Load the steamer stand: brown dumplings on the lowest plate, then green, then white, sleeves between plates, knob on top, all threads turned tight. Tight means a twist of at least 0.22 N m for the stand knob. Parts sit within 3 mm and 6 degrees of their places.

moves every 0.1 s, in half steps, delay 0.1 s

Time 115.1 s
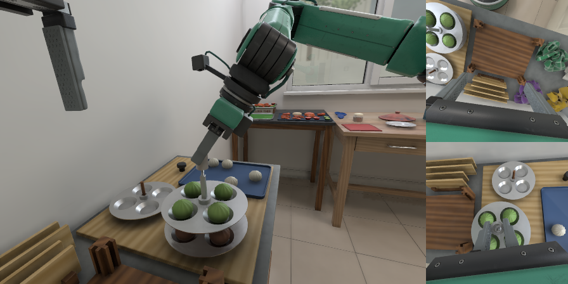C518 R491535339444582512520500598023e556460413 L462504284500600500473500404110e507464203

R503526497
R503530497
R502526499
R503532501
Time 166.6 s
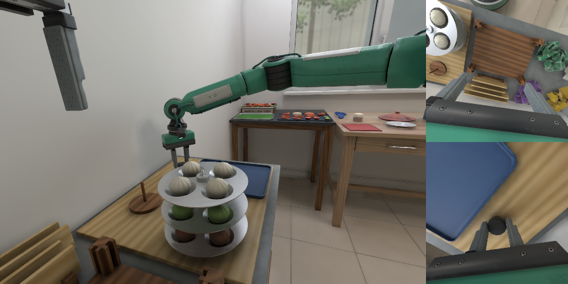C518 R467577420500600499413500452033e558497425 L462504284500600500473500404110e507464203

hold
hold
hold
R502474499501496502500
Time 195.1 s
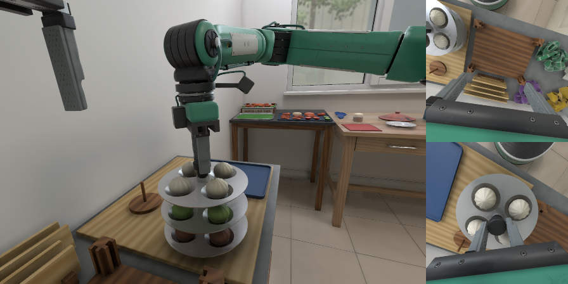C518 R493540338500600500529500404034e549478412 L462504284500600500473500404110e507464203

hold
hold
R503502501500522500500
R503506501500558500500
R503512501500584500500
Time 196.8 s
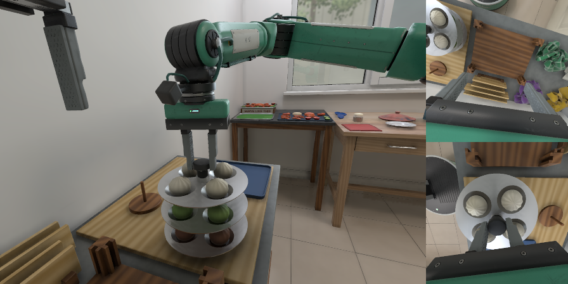C518 R493541338499600500403499525033e550473411 L463504284500600500473500404110e507464203

R502512499499596498500
R502512499499596498500
R502512499499596498500
R503512501499594498500
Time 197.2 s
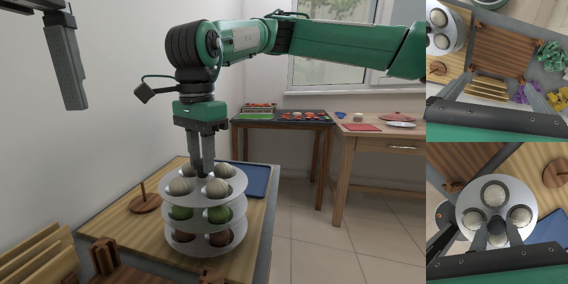C518 R493541338499600500443499582033e550470410 L463504284500600500473500404110e507464203

R503512501499594498500
R503512501499596498500
R501512502499596498500
R501514502499588498500
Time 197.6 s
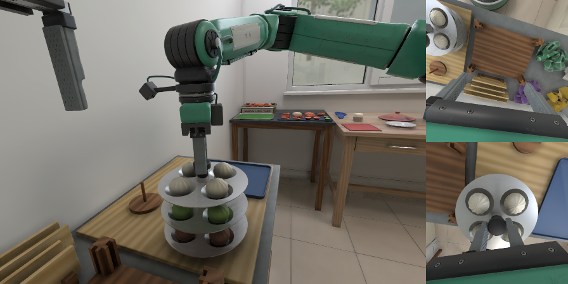C518 R493541338500600500518500598033e550467409 L462504284500600500473500404110e507464203

R501514502500576500500
R501512502500558500500
R501512502500540500500
R501512502500524500500
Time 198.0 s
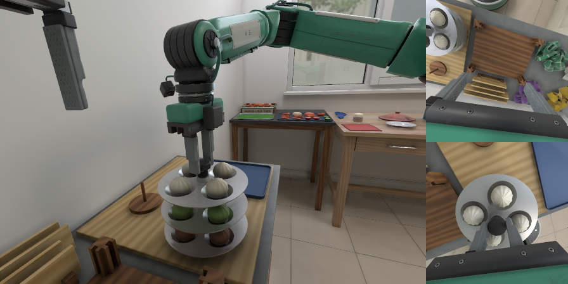C518 R493541338500600500562500578033e550465408 L462504284500600500473500404110e507464203

R501512502500512500500
hold
hold
R501508502500504500516
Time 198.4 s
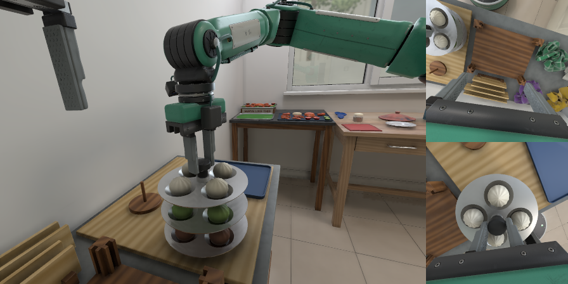C518 R493541338500600500567500574033e551465408 L462504284500600500473500404110e507464203

R501500502
R503480501
R504448500
R508420503
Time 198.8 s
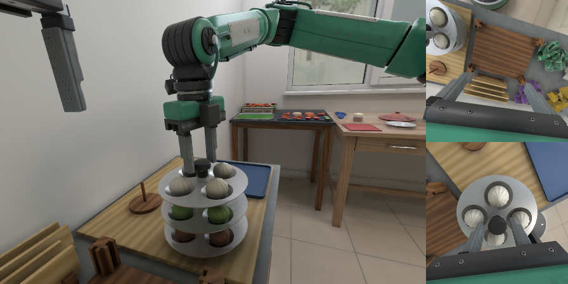C518 R493536338500600500568500573049e552462408 L462504284500600500473500404110e507464203

R510406508500500500506
R521408523
R531420534
R533440535e536472527
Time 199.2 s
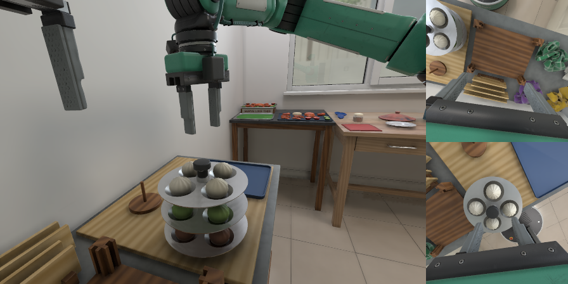C518 R497517342500600500568500573055e558454412 L462504284500600500473500404110e507464203

R528458527
R517478514
R506494504
hold
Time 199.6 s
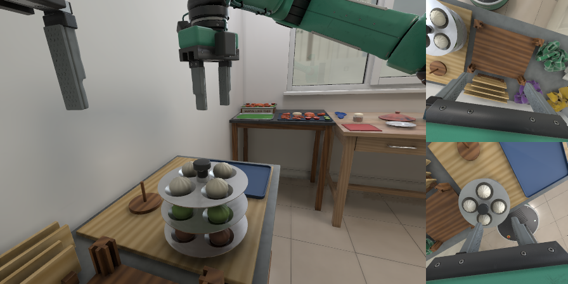C518 R501512346500600500568500573055e563451415 L462504284500600500473500404110e507464203

hold
hold
hold
hold
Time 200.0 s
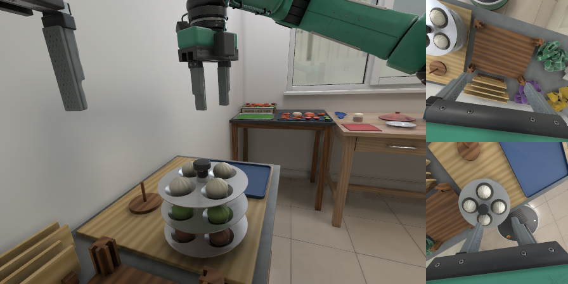C518 R500512346500600500568500573055e563451415 L462504284500600500473500404110e507464203

hold
hold
hold
hold
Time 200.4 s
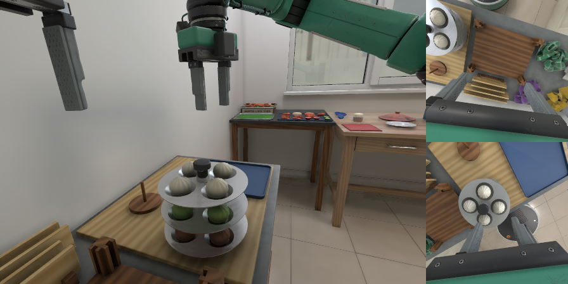C518 R500512346500600500568500573055e563451415 L462504284500600500473500404110e507464203

done
